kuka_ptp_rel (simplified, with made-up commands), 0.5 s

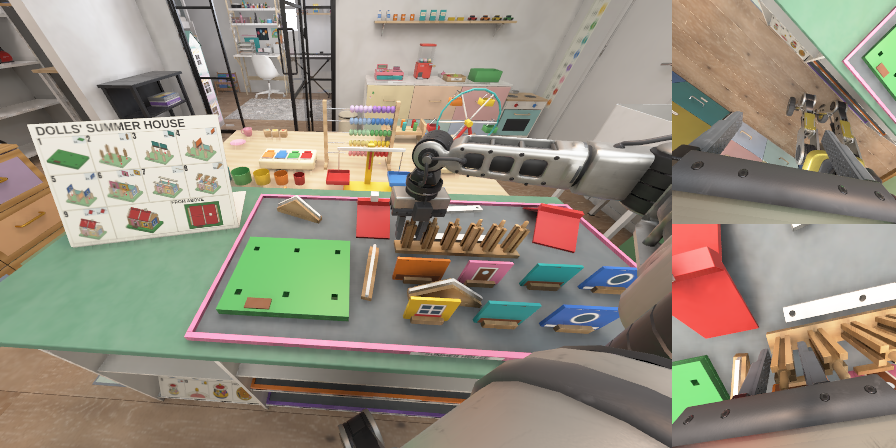R joints 82 74 -90 108 -94 84 -119, 396 -361 61, -1 0 -100, -46 -89 0, 38. L joints 20 114 17 126 -48 104 -139, 243 322 318, 0 0 -100, 0 -100 0, 110. Torso joints 364. Base. Head -25 42. Camera 116 -35 444, 67 -32 -67, -42 -91 0

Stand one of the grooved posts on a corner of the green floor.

R: PTP_REL {A1 0.00, A2 -0.01, A3 -0.04, A4 -0.04, A5 -0.01, A6 -0.05, A7 -0.03}
R: GRIP(0.0)
